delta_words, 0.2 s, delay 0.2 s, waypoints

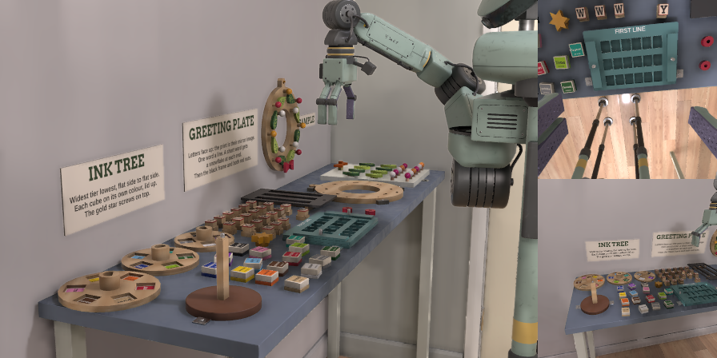R 166 174 1580, 0 100 0, 50 0 87, 120. Camera 450, 0 19 98, 100 0 0

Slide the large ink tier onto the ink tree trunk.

R left 6 near 8
